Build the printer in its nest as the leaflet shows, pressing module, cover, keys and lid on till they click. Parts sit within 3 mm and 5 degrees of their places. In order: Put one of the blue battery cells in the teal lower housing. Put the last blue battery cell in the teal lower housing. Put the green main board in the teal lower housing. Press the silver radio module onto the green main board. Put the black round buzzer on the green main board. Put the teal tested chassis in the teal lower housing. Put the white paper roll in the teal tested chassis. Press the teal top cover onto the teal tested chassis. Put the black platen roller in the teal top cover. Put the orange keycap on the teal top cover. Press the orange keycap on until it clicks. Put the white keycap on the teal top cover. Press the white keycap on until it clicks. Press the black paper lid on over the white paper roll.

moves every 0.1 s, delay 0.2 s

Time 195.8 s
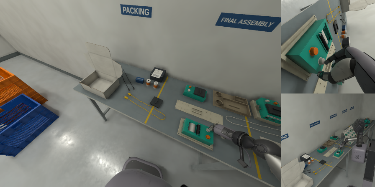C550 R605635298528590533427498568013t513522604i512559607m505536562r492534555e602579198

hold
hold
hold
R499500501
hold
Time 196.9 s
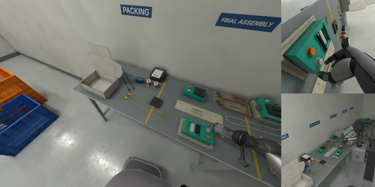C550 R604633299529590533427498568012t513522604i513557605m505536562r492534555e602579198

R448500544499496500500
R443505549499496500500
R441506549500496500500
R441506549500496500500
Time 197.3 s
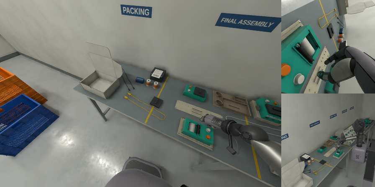C550 R589630313527590533424499565012t513522604i513557605m505536562r492534555e608575213

R441505549500496500500e500491573
R442506549500496500500e492494574
R441506548500496500500e485497573
R442506548500496500500e479498570
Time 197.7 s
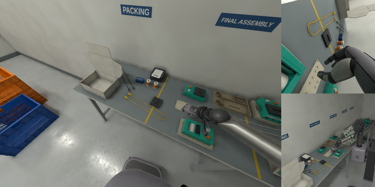C550 R569632330526590534421500561012t513522604i513557605m505536562r492534555e609571239

R441505548500496500500
R442506548500496500500
R444505546500496500500
R450505542500496500500
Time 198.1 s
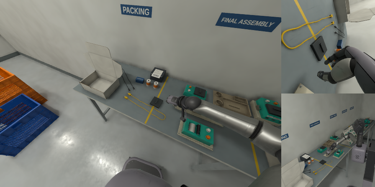C550 R548634348524591534418500557012t513522604i513557605m505536562r492534555e600570265

R463509530e470510535
R478512518
R490510508
hold
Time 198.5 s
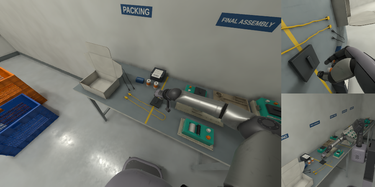C550 R534638360523591535416501554012t513522604i513557605m505536562r492534555e589573279

hold
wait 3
R500499499
R500499498
hold
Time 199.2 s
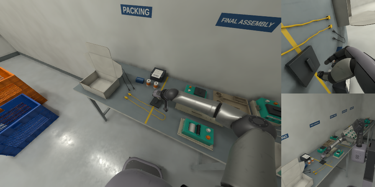C550 R533639361523591535416500554012t513522604i513557605m505536562r492534555e588574280

R499499499
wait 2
R499507499
R498515499
R498521498501499500500
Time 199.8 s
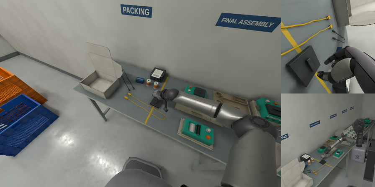C550 R534639360523591535416500554012t513522604i513557605m505536562r492534555e588574280

R498520499
R499517499
R499512499500500500500
R499507499
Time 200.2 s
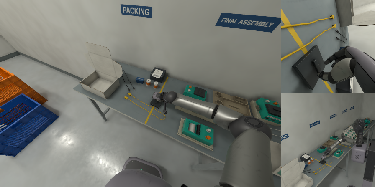C550 R533646360523590536416500554012t513522604i513557605m505536562r492534555e587578280

hold
hold
hold
Rt500505500i500495500
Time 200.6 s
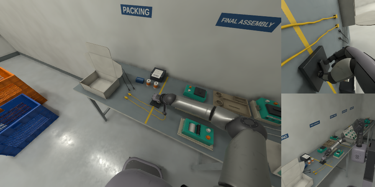C550 R533649360523591536416500554012t513522604i513557605m505536562r492534555e587579280

hold
Rt500505500i500495500
Rt500505500i500495500
Rt500505500i501495500
Rt500505500i501494500
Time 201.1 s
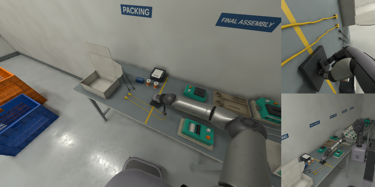C550 R533648360523591536416500554004t512527605i513551606m505536562r492534555e587579280

Rt500502499i500497499
Rt501507497i501493497m500500499r500500499
Rt501511496i502489495m500500497r500500497
Rt501509497i501492497
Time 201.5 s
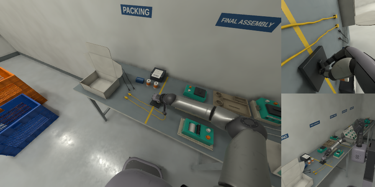C550 R533648360523591536416500554002t513528605i513549606m505537562r492534555e587579280

R499493499t501505499i501495499m500500497r500500498
R499481499m500500497r500500498
R506471492t500505499
R518468478500499500500m500500498r500501498e525483476
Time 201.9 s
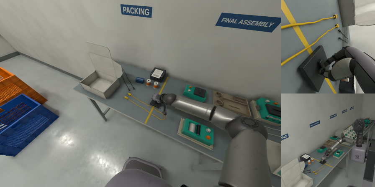C550 R533646360523591536416500554002t513528605i513549606m505537558r492534552e587577280

R532473464500498500500
R541480453500498500500t501506498
R545486448500498500500t501507498i501493498m500500499
R546489446499498500500t501508497i501492497m500500498r500501499e533494436
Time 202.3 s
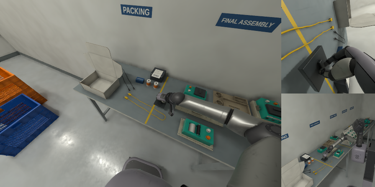C550 R543637350522590537415500552002t513528605i514549606m506537557r492535550e597572268

R546489446499497500500t501509497i501491496r500501498e528498431
R547490446499497500500t501510497i501490496m500500498e522503427
R547490446500497500500t501512496i502489496m500501498r500501498e515506422
R547490446
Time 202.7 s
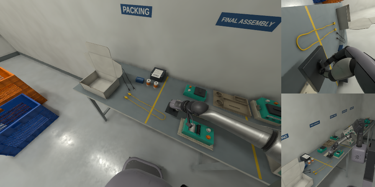C550 R559632331521591537413500550001t513529604i513549605m506537555r492536548e608570244

R545490448500497500500
R542491451
R534496461499498500500
R523504474
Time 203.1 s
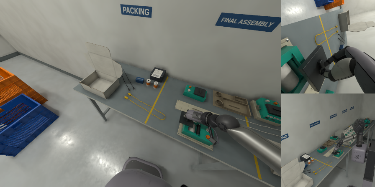C550 R574629314520590538412499548001t513529604i514549605m506538553r492536547e610573223

R512508487
Rt501508498i501493498
Rt501505499i500496499r500499501
R500500500m500499501
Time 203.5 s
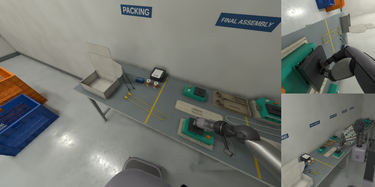C550 R581630305519591538411499547001t513529604i514549605m506538553r492536547e607576209

Ri501494498m500499502r500499502
hold
R499500501
R500501501501500501500
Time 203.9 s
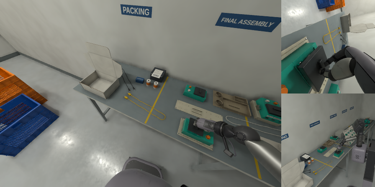C550 R582631305519591538412500547002t513529604i513549605m506537555r492535549e607577209

R500502501
R500502500
R499504500500500501500
R499507500
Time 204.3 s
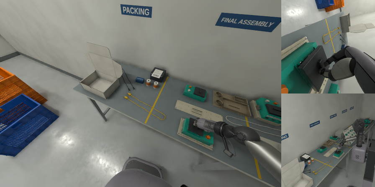C550 R582631305519590539412498547002t513529605i514549605m506537555r492535549e607577208

R499509501
R499509501
R499508500
R499508500
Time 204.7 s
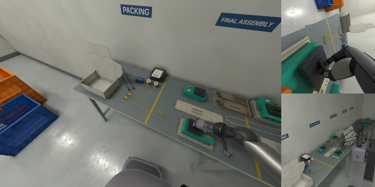C550 R582634305518591538412497547002t513529605i514549605m506537555r492535549e607577209

R499508500
R500510500t502506498m500500501
R500510501t502507498i501493498
R500509501499500500500t502508497i501491497m500501499r500500499
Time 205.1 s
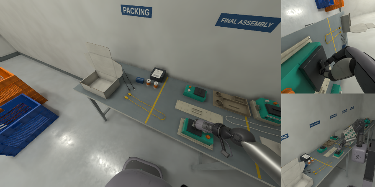C550 R582636306518590539412497547001t512529604i513549605m506537555r492535549e607577210

R500507501t502509497i502490497
R500502501t502511497i502489496m500500498r500501498
R500500501i502489496m500500498
hold
